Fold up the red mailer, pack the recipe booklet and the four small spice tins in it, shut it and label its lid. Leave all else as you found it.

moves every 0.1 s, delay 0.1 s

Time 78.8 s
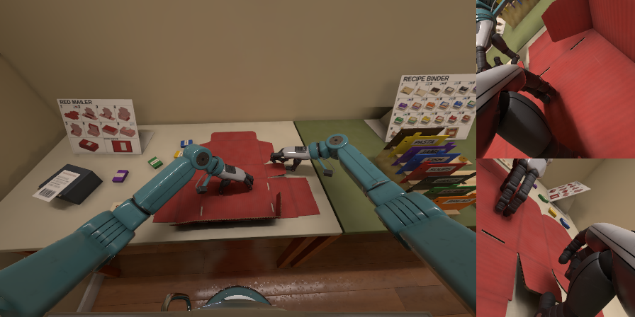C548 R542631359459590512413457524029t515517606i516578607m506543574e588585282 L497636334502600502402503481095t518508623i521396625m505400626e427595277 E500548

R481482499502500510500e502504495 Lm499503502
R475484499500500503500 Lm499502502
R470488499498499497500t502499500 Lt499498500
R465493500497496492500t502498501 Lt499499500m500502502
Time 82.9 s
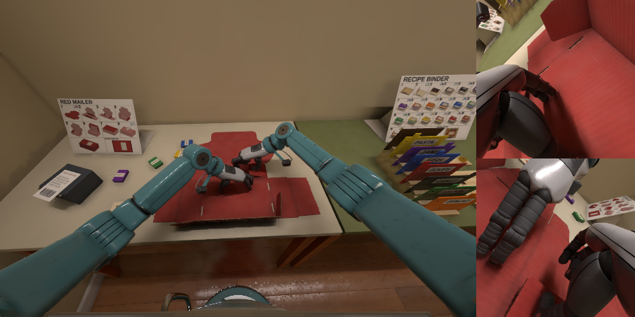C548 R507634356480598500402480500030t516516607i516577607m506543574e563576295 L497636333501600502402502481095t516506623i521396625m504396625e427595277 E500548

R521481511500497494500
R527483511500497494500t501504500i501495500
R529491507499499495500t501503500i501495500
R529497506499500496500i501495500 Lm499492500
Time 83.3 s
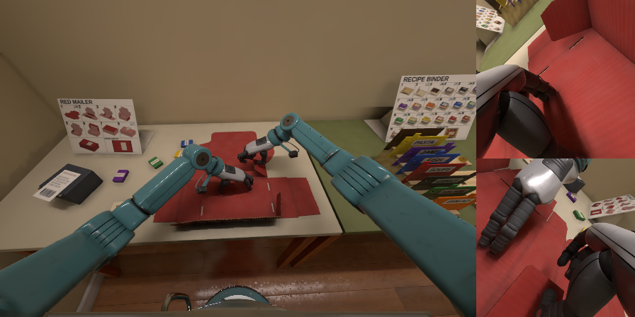C548 R516627359487599500401487496021t517521606i517571607m506543574e566570298 L497636333502600502402502481095t516506623i521396625m504396625e427595277 E500548

R529499505500500496500t500502500i500495500
R530500505500500497500t500503500i500495500
R528500505500500497500t500503500i500495500
R518501504t501504500i501495500
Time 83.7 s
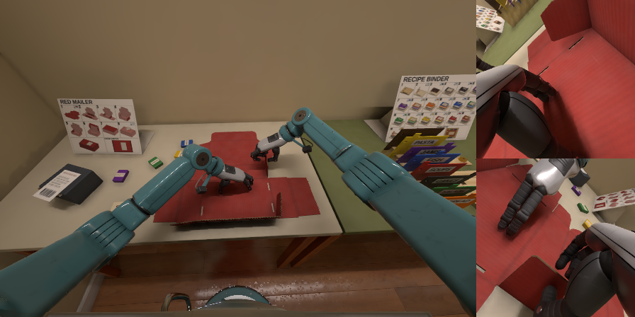C548 R528626361492600500400492497015t517524606i517565608m506543574e571569298 L497636333501600502402502481095t515506623i521396625m504396625e427595277 E500548

Rt501504500i501495500
Rt501504500i501495500
Rt500504500i500495500
Rt500504500i500495500
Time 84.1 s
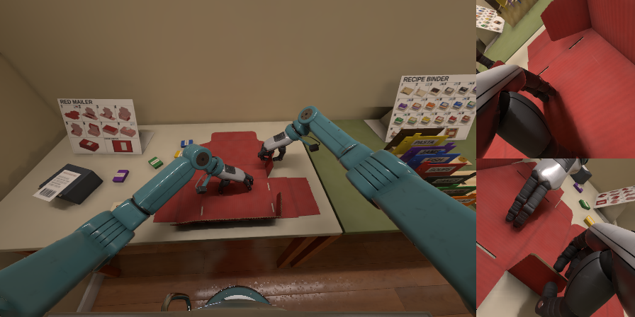C548 R531626361493600500400493496007t518529606i519559608m506543574e572568298 L497636333501600502402502481095t515506623i521396625m504396625e427595277 E500548

Rt500504500i500495500
Rt500504500i501495500
Rt500504500i501495500 Lm500492500
Rt500504500
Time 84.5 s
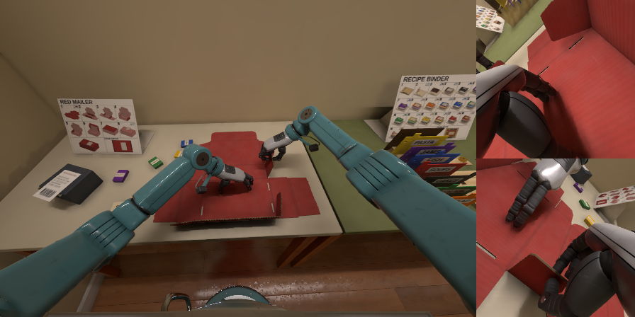C548 R531626361493600500400493496000t518534606i519553608m506543574e572568298 L497636333501600502402502481095t515506623i521396625m504396625e427595277 E500548

Rt500501499i500499499
Rt501507495i501493495m500500498
R501501500t502515490i503487489m500500497
R501498493502500500500t503519487i504483486m500500497e523509491 Lt497500499m499491500
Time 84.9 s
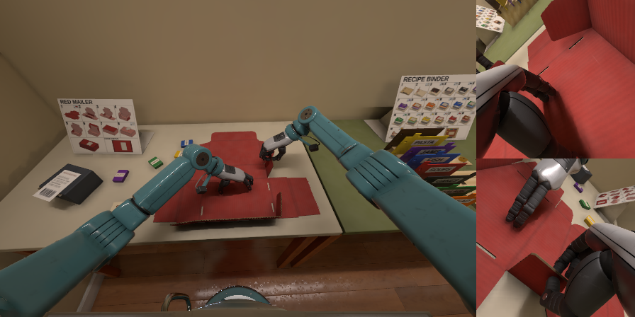C548 R531626361493600500400493496000t518536605i519551607m506544573e572569298 L497636333501600502402502481095t516506623i521396625m504396625e427595277 E500548

R502494485504500500500i504484487m500500497
R503493477505500500500t502520488i504482487m500500497 Lt497500500
R503496475504500500500i504482486m500500497
R502500474504500500500m500500497
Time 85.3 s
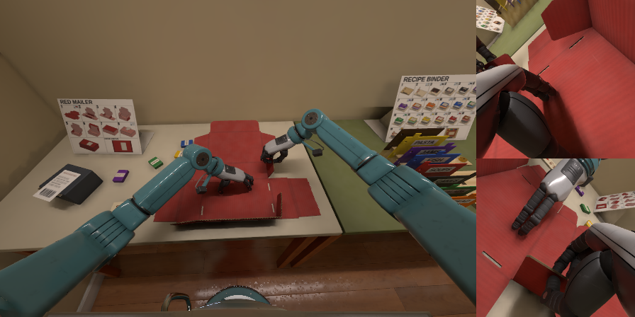C548 R531623354493599508400493496000t517537606i519551607m506544569e587575290 L497637333501600502402502481095t515506623i521396625m505395625e427595277 E500548

R502504473504500500500m500500497 Lt499500500m498493500
R502508473504499500500
R502512474504499500500t504519487m500500497
R502517476504500500500
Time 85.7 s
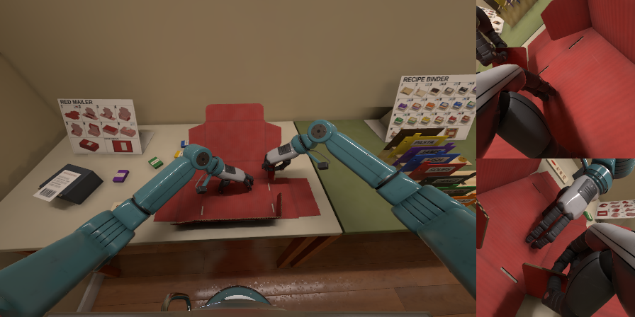C548 R532624344493598516400493495000t517537606i519551607m506544566e597579282 L497637333501600502402502481095t515505623i521396625m504394625e427595277 E500548

R503520477504500500500i504481485m500500497
R503524480504500500500 Lt500501500m498494501
R502524484504500500500
R502518492 Lt501501500m498495501
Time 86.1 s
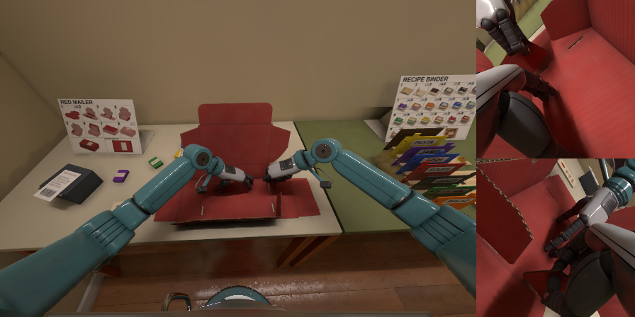C548 R532630335492597523400493495000t517537606i520551607m506544563e603583273 L497637334501600502402502482095t514505623i521396625m504395625e427595277 E500548

R502511499
Lm499495500
Lt502500500
hold
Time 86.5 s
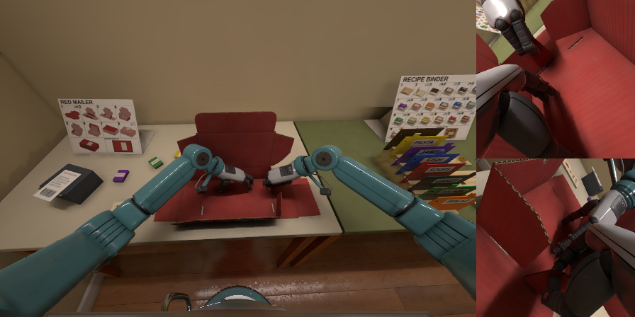C548 R532631334492597524400493494000t517537606i520551607m506544562e604584272 L497637334501600502402501482095t515505623i521396625m504394625e427595277 E500548

hold
Lt502501500
hold
Lm499496501
Lt503501500
Lm498497501
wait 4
Lt504501500
hold
Lm499498501
hold
Lm498498502
hold
hold
hold
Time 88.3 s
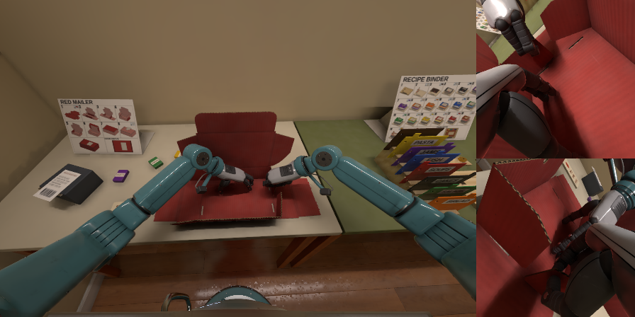C548 R532631334492597524400493494000t517537606i520551607m506544562e604584272 L497637334502600502402502482096t516506623i521396625m504395625e427595277 E500548

hold
hold
Lm498498501
hold
hold
hold
Lm498499501
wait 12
Lm499500501
hold
hold
Lm499500502
hold
hold
hold
hold
hold
hold
hold
Lm499500502
hold
hold
Rt504519488i505481484m500501500
Lm498501502
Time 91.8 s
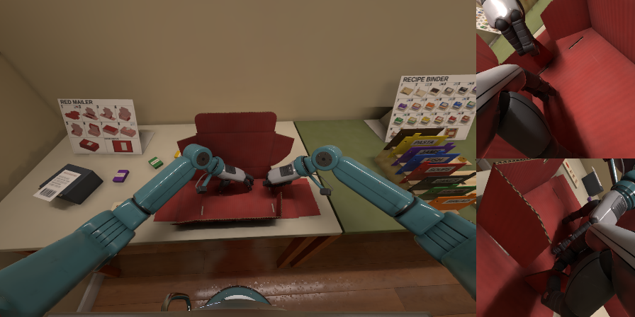C548 R532631334492597524400493494000t517537606i520551607m506545562e604584272 L497637334502600502402502482096t516506623i521396625m504395625e427595277 E500548

hold
R501506503499500500500
hold
hold
hold
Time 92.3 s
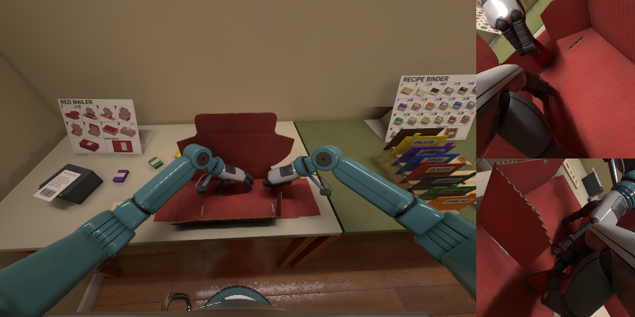C548 R532631334492597524400493494000t517537606i519551607m506545562e604584272 L497637334502600502402502482096t516507623i521396625m504395625e427595277 E500548

R502506503
hold
hold
hold
hold
hold
hold
hold
hold
hold
Lm499501502
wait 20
L492496497t501494504i500504501m499503502
L487477496496497503500t500486503i500511501m500508501
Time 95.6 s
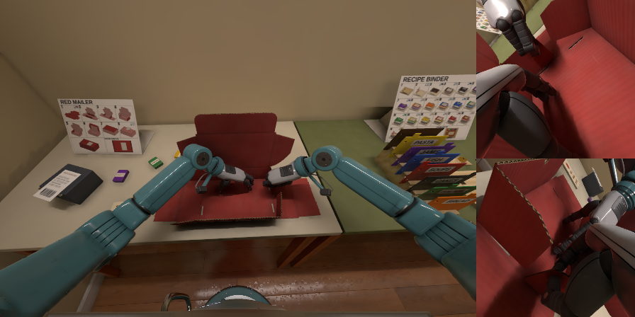C548 R532631334492597524400493494000t517537606i519551607m506546562e604584272 L497636333501600502402501482096t517507623i521396625m503394625e426595277 E500548

L487471498496492498500t498485501i500514501m501512500
L486479497495487493500t498494499i500511500m501508499
L485488496495484491500i500510499m500510499
L483491496495484490500t500501498i500510500m500511500
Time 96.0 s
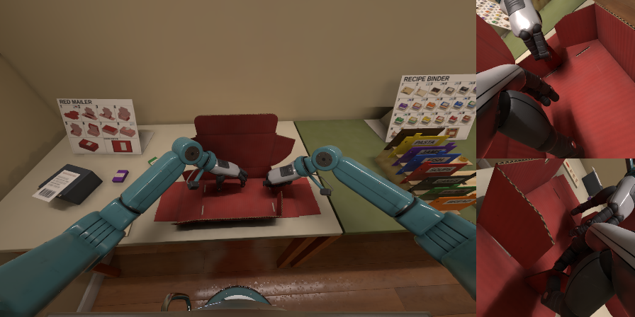C548 R532631334492597524400493494000t517537606i519551607m506546561e603584271 L491627331507600496405505469070t515493626i521412626m504406626e419596273 E500548

L482492496495484490500t500494499i500512500m500512500
L482493495495484490500t500491499i500505500m500512499
L483493495495484490500t500490500i500505500m500506500
L483492495496484489500t500491500m500505500
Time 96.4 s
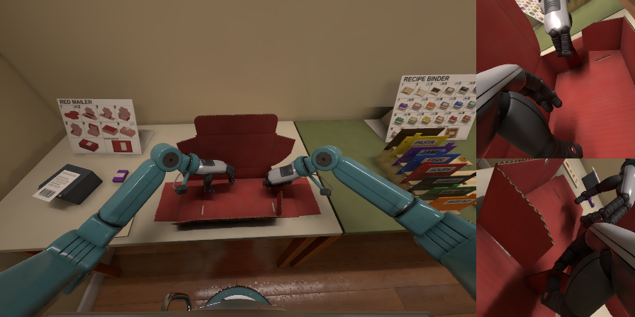C548 R532631334492597524400493494000t517537606i519551607m506546561e603584271 L484623329523597493417516447051t515488624i521423625m504421625e412599263 E500548

L482492495496484489500t500497500m500504500
L482493494495484490500t500497500
L482493494495484490500t501488498i500510499m500505499
L483492495496484489500t500499500i500501500m500501500
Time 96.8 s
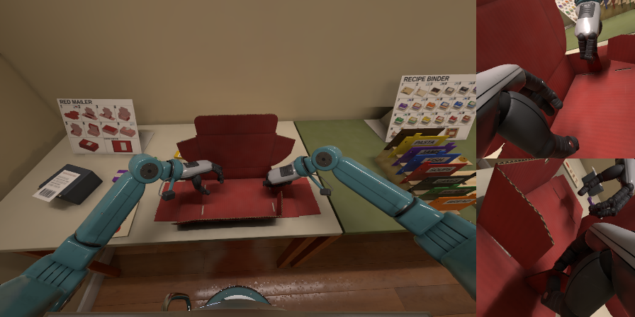C548 R532631334492597524400493494000t517537606i519551607m506546561e603584271 L478619326539592494435523428041t515482624i521426625m504426625e407602252 E500548

L483493495496484489500t500501500m500499500
L483493495495484490500
L484493495495484490500
L484494496495484490500e504507473
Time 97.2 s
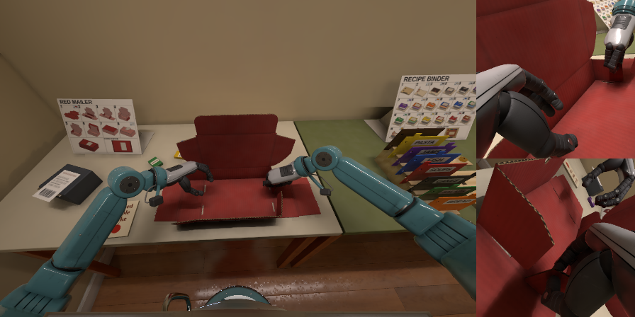C548 R532631334492597524400493494000t517537606i519551607m506546561e603584271 L471615324554584500458527413039t515480624i521427625m504426625e405604241 E500548

L485495497495484489500
Rt504519489i505481483 L486495499496484489500
L486497501496483490500
L487497503495484490500
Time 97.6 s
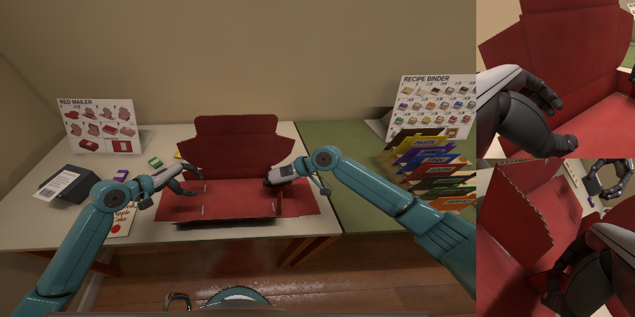C548 R532631334492597524400493494000t517537606i519551607m506546561e603584271 L465612323565575509484526405040t515480624i521426625m504425625e408607230 E500548

L485498506495485489500
L483499511495485488500
L482501519494486488500
L482504527493487487500
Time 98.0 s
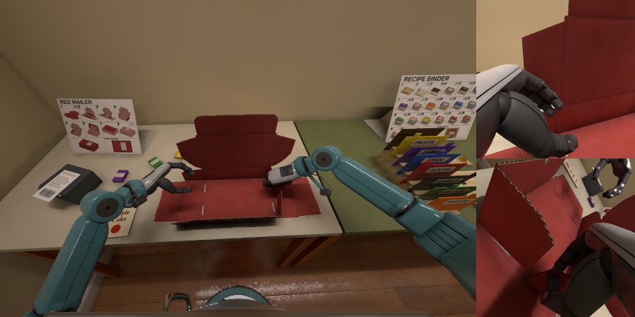C548 R532631334492597524400493494000t517537606i519551607m506546561e603584271 L458611327574564519510519402040t515480624i521426625m504425625e413609227 E500548

L483507534493487487500
L486509537493487487500
L494510534494490489500
L503509528495495491500
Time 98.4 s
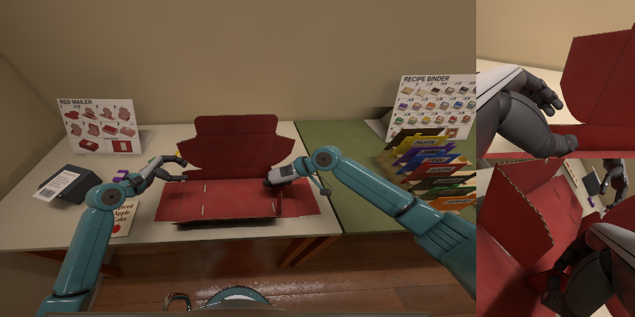C548 R532631334492597524400493494000t517537606i519551607m506546561e603584271 L452614341581552527529505405040t515480624i521426625m504425625e419610236 E500548

L517508517497503495500
L529507507499510498500
L536506502500513500500
L535505501500512500500
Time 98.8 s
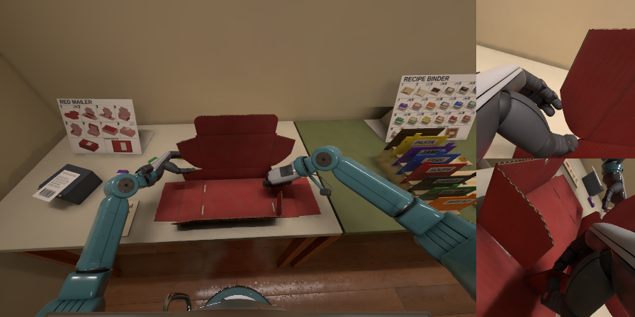C548 R532631334492597524400493494000t517537606i519551607m506546561e603584271 L461616347586547520523499403040t515480624i521426625m504425625e421610244 E500548

L522503501500508500500
hold
hold
hold
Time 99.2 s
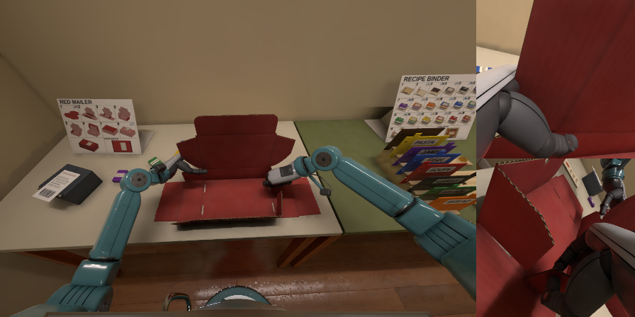C548 R532631334492597524400493494000t517537606i519550607m506546561e603584271 L468617347588547511513499401040t515480624i521426625m504425625e422609247 E500548

L500501500
hold
hold
L500501501
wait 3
Lt500495500i500505500m500505500
hold
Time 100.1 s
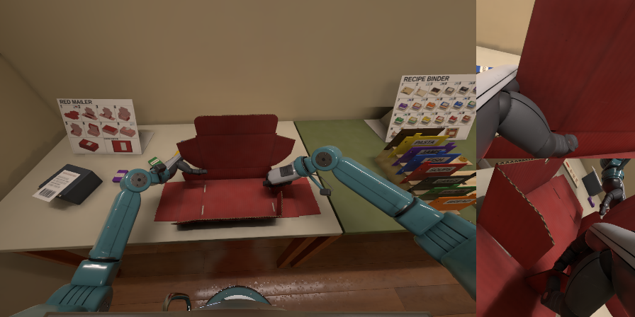C548 R532631334492597524400493494000t517537606i519550607m506546561e603584271 L468618347588547511513499401039t515480624i521426625m504426625e422609247 E500548

Li500505500m500505500
Lt500496500i500505500m500505500
Li500505500m500505500
Lt500496500i500505500m500505500
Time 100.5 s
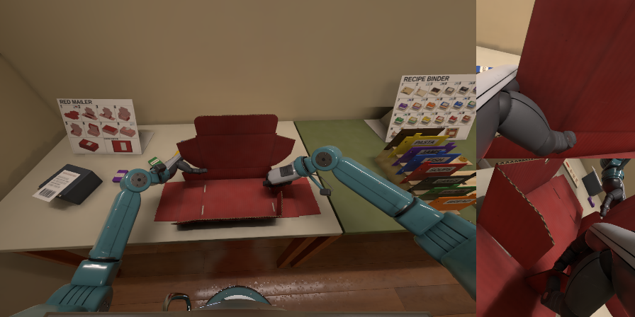C548 R532631334492597524400493494000t517537606i519550607m506546561e603584271 L468618347588547511513499401027t516475624i521433626m504433625e422609247 E500548

Lt500496500i500505500m500505500
Lt500496500i500505500m500505500
Lt500496500i500506500m500505500
Lt499496500i500506500m500505500
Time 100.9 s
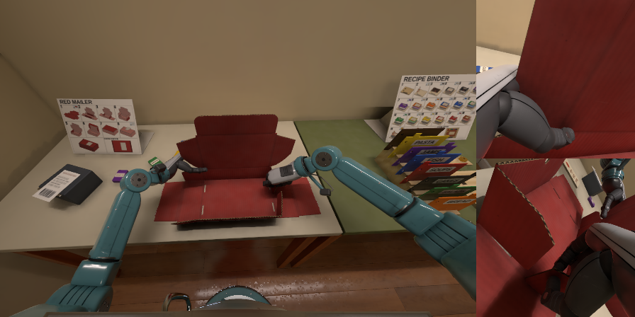C548 R532631334492597524400493494000t517537606i519550607m506546561e603584271 L468618347588547511513499401016t516470624i521440626m504439625e422609247 E500548

Lt499496500i500506500m500505500
Lt500496500i500506500m500505500
Lt500498500i500506500m500505500
Lt500501500m500505500
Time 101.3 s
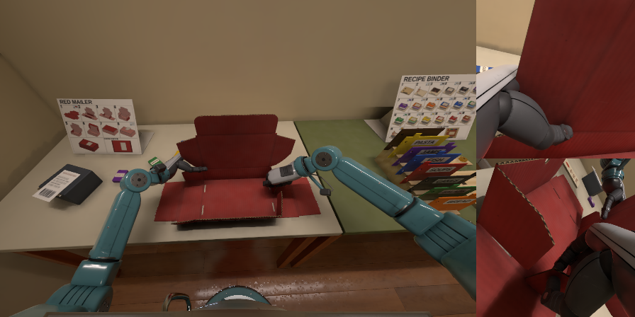C548 R532631334492597524400493494000t517537606i519550607m506546561e603584271 L468618347588547511513499401005t515466624i521447626m504445625e422609247 E500548

Lt500495498i500504498m500501499
Lt502481494i499512495m500504497
Lt504469487i498520490m501508495
Lt505463481i498525486m501511494
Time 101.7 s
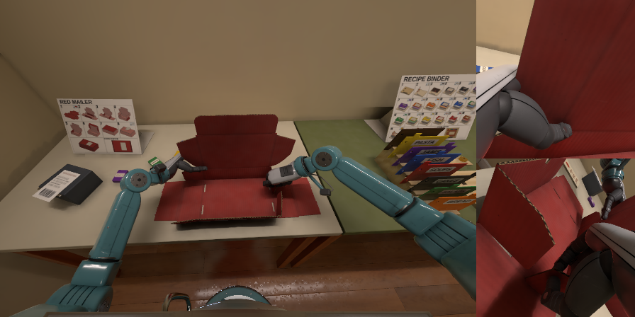C548 R532631334492597524400493494000t517537606i519550607m506546561e603584271 L468618347588547511513499401000t515463624i521450625m504448624e422609247 E500548

hold
Li497526485m500511494
hold
hold
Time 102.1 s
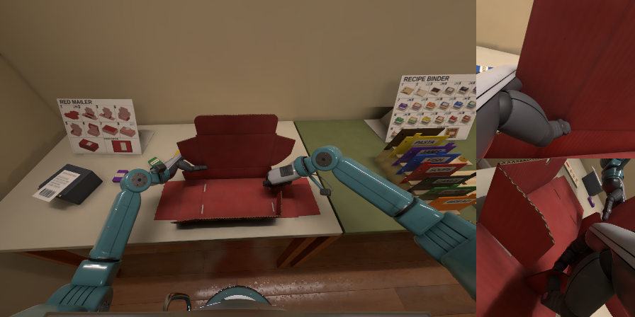C548 R532631334492597524400493494000t517537606i519550607m506546561e603584271 L468618347588547511513499401000t515462624i521451625m504449624e422609247 E500548

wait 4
L500503499501500500500
L500507496503500500500
L500511494503500501500
L500516493
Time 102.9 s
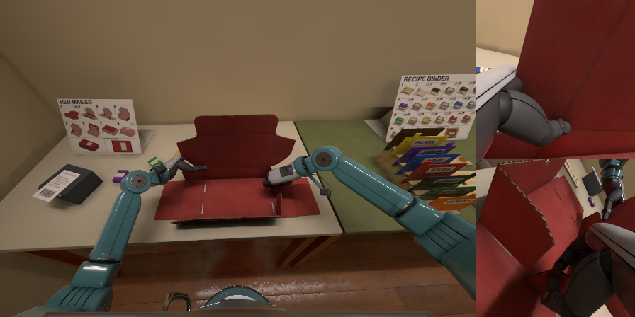C548 R532631334492597524400493494000t517537606i519550607m506546561e603584271 L468618347588546514514503401000t516461623i521450625m504449624e422610245 E500548

L501518494500501501500
L501517494498501501500i497526486
hold
hold
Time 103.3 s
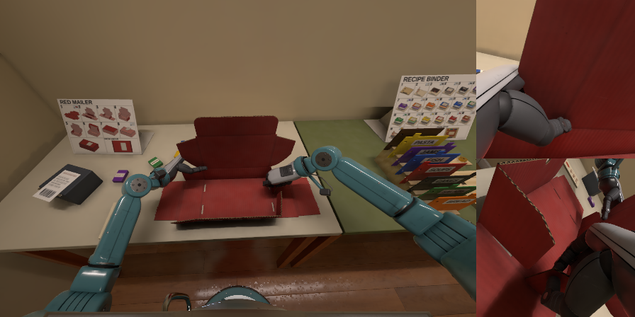C548 R532632334492597524400493494000t517537606i519550607m506546561e603584272 L468619346588545515514506401000t518459623i522449626m504447625e422610244 E500548

hold
Rt502510495i502489492
Rt500501500i500499500
Rt500499500i500501500
Rt500498500i499502500
Rt500498500i499503500
Rt500497500i499504500
Rt500491501i499511500m500498504
